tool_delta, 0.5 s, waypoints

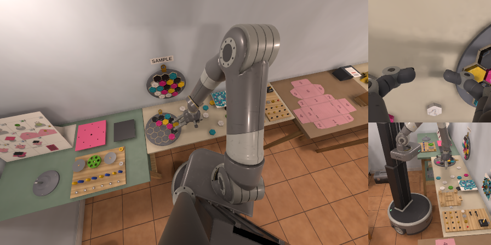R 45 830 394, -4 100 -1, -98 -4 -21, 47, tips 0 -36 158, 30 125 157, 0 34 161, -30 124 158. Base. Head 19 64. Camera 878, 0 90 43, 100 0 0

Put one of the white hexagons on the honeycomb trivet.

R446373508502500503501t500499500i500499500m500500500r500502498 B500500500 E500500
